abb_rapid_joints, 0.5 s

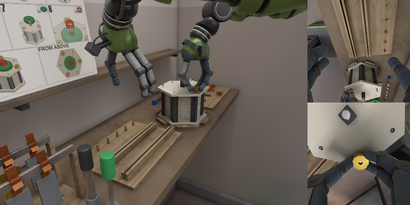R joints -47 10 78 7 -49 169, 419 154 142, -2 -2 -100, -57 -82 3, 16, tips 0 -16 146, 12 17 146, -12 17 146. L joints 36 4 94 35 -76 138, 475 402 202, -3 -21 -98, 99 -14 0, 99, tips 0 59 146, 12 -58 147, -12 -57 147. Torso joints 842. Base. Camera 134 777 351, 55 -75 -36, -81 -58 -3
T_ROB_R: MoveAbsJ [-46.9,9.5,77.9,6.9,-49.3,168.8], vmax, fine, tool0;
T_ROB_R: g_MoveTo 16.1;
T_ROB_R: Set_thumb [0.0,-16.2,145.6];
T_ROB_R: Set_index [11.5,16.8,146.1];
T_ROB_R: Set_middle [-11.5,17.2,146.5];
T_ROB_L: MoveAbsJ [35.7,3.7,94.1,35.5,-75.7,138.3], vmax, fine, tool0;
T_ROB_L: g_MoveTo 99.2;
T_ROB_L: Set_thumb [0.0,58.7,145.7];
T_ROB_L: Set_index [11.5,-57.6,146.6];
T_ROB_L: Set_middle [-11.5,-57.5,146.9];
Set_torso [842.3];
Set_base [0.0,0.0,0.0];

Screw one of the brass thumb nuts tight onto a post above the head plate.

T_ROB_R: MoveAbsJ [-42.4,13.3,73.2,32.8,-65.0,118.8], vmax, fine, tool0;
T_ROB_R: g_MoveTo 28.0;
T_ROB_R: Set_thumb [0.0,-23.5,145.5];
T_ROB_R: Set_index [11.5,22.8,146.3];
T_ROB_R: Set_middle [-11.5,23.5,146.7];
T_ROB_L: g_MoveTo 99.7;
T_ROB_L: Set_thumb [0.0,58.9,145.7];
T_ROB_L: Set_index [11.5,-58.0,146.5];
T_ROB_L: Set_middle [-11.5,-57.7,146.8];
Set_base [0.1,0.0,0.0];
